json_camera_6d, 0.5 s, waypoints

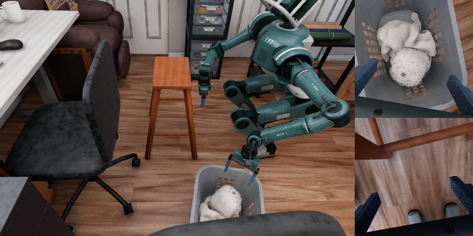R 150 -118 1410, -3 71 70, -2 -70 71, 110. L 282 270 1052, -24 87 44, -82 -42 38, 110. Camera 1342, 3 -71 -70
{"right": {"position": [0.150, -0.118, 1.410], "rotation": [-0.999, -0.006, -0.034, -0.020, -0.701, 0.713], "gripper": 0.110}, "left": {"position": [0.282, 0.270, 1.052], "rotation": [-0.514, 0.268, -0.815, -0.824, -0.417, 0.382], "gripper": 0.110}}

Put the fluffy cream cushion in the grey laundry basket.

{"done": true}
